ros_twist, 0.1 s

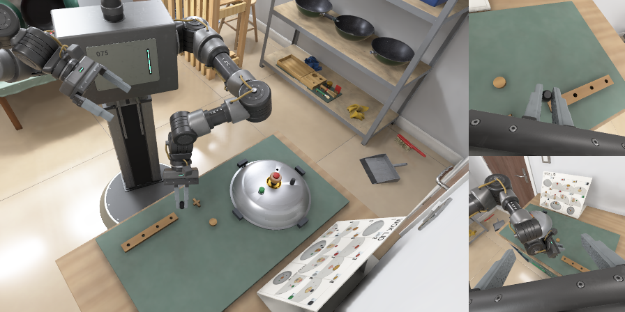R 399 -65 1321, 46 69 -56, 85 -53 4, 110. L 540 54 956, 63 -20 -75, -29 -96 1, 16. Base. Camera 1082 -99 1904, -55 33 -77, 40 91 10

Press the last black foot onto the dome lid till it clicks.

right_twist: {linear: {x: 0.000, y: 0.000, z: 0.000}, angular: {x: 0.00, y: 0.00, z: 0.00}}
right_gripper: {position: 0.110}
left_twist: {linear: {x: -0.041, y: 0.228, z: 0.011}, angular: {x: 0.02, y: 0.01, z: 0.43}}
left_gripper: {position: 0.000}
cmd_vel: {linear: {x: 0.000, y: 0.000}, angular: {z: 0.00}}
